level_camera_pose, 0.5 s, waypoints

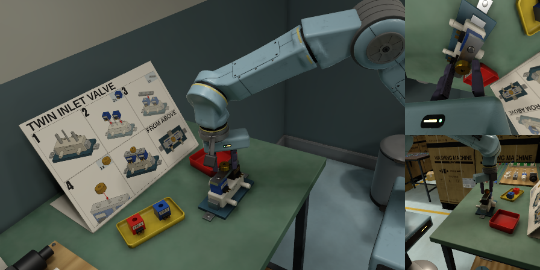R -17 501 645, 0 100 0, -100 0 -9, 34. Base. Camera 603, -6 53 84, 99 11 0
R496625411500600500400500491034 B500500500

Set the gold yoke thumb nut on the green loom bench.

R498625416500600500455500589034
